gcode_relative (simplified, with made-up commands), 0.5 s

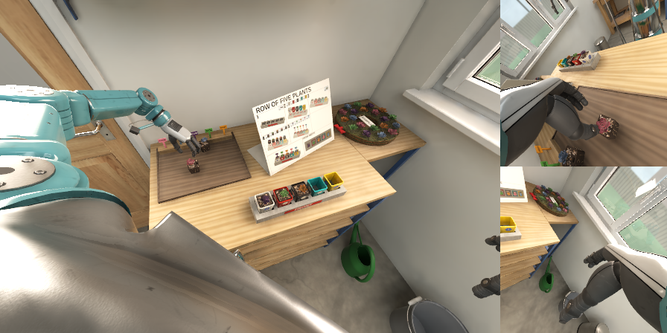R 369 -291 293, 0 0 -100, 95 -31 0, 96, tips 15 -12 123, 21 106 124, 4 106 125. L 371 510 132, 1 -1 -100, -29 96 -1, 44, tips 15 -17 125, 21 -76 125, 4 -77 125. Base. Head 32 52. Camera 90 40 655, 53 33 -78, 53 -85 0

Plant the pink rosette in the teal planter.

T2 G91 G1 X-0.8 Y3.7 Z-20.1 A0.0 B-0.2 C-1.1 S44.1
